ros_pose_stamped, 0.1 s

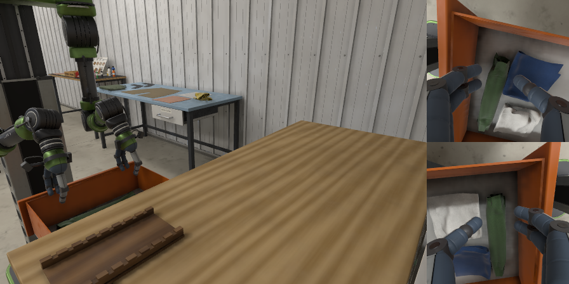R 431 -74 844, -8 -9 -99, -100 -1 9, 44, tips 0 -31 146, 12 30 146, -12 30 147. L 437 176 845, -10 7 -99, 99 13 -9, 44, tips 0 31 145, 12 -30 147, -12 -30 146. Base. Camera 1297 -278 1279, -64 69 -34, 73 68 -1
right_pose: {position: {x: 0.4314, y: -0.0743, z: 0.8436}, orientation: {x: 0.711, y: -0.700, z: 0.000, w: 0.060}}
right_gripper: {position: 0.0443}
right_thumb: {thumb_x: 0.0000, thumb_y: -0.0310, thumb_z: 0.1455}
right_index: {index_x: 0.0115, index_y: 0.0305, index_z: 0.1464}
right_middle: {middle_x: -0.0115, middle_y: 0.0303, middle_z: 0.1470}
left_pose: {position: {x: 0.4369, y: 0.1756, z: 0.8449}, orientation: {x: -0.661, y: -0.748, z: 0.007, w: 0.060}}
left_gripper: {position: 0.0442}
left_thumb: {thumb_x: 0.0000, thumb_y: 0.0310, thumb_z: 0.1454}
left_index: {index_x: 0.0115, index_y: -0.0304, index_z: 0.1467}
left_middle: {middle_x: -0.0115, middle_y: -0.0302, middle_z: 0.1465}
base: {forward: 0.0000, left: 0.0000, turn_left: 0.000}

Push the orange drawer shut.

right_pose: {position: {x: 0.4237, y: -0.0782, z: 0.8787}, orientation: {x: 0.708, y: -0.706, z: 0.000, w: 0.023}}
right_gripper: {position: 0.0446}
right_thumb: {thumb_x: 0.0000, thumb_y: -0.0308, thumb_z: 0.1455}
right_index: {index_x: 0.0115, index_y: 0.0306, index_z: 0.1463}
right_middle: {middle_x: -0.0115, middle_y: 0.0302, middle_z: 0.1470}
left_pose: {position: {x: 0.4395, y: 0.1953, z: 0.8825}, orientation: {x: -0.642, y: -0.767, z: 0.003, w: 0.026}}
left_thumb: {thumb_x: 0.0000, thumb_y: 0.0315, thumb_z: 0.1451}
left_index: {index_x: 0.0115, index_y: -0.0303, index_z: 0.1468}
left_middle: {middle_x: -0.0115, middle_y: -0.0303, middle_z: 0.1464}
base: {forward: 0.0001, left: -0.0001, turn_left: 0.000}
